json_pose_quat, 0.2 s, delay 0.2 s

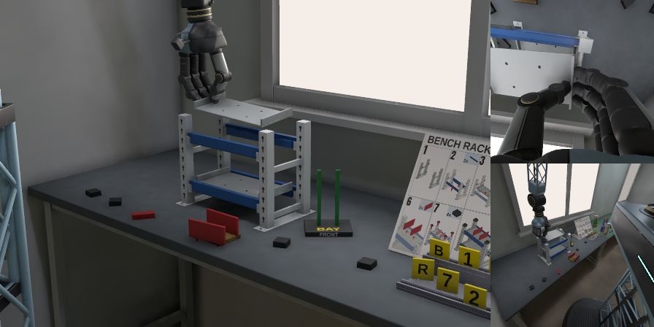R 586 -356 261, 2 -10 -100, 50 86 -7, 0, tips 0 -13 175, 30 9 178, 0 9 177, -30 9 178. Camera -1200 -755 604, 95 17 -27, 17 -99 -1
{"arm": {"position": [0.586, -0.356, 0.261], "rotation": [0.024, 0.258, 0.965, -0.043], "gripper": 0.000, "thumb": [0.000, -0.013, 0.175], "index": [0.030, 0.009, 0.178], "middle": [0.000, 0.009, 0.177], "ring": [-0.030, 0.009, 0.178]}}

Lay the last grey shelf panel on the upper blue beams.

{"arm": {"position": [0.578, -0.366, 0.236], "rotation": [0.025, 0.291, 0.955, -0.049], "thumb": [0.000, 0.011, 0.161], "index": [0.030, -0.004, 0.172], "middle": [0.000, -0.003, 0.172], "ring": [-0.030, -0.004, 0.172]}}
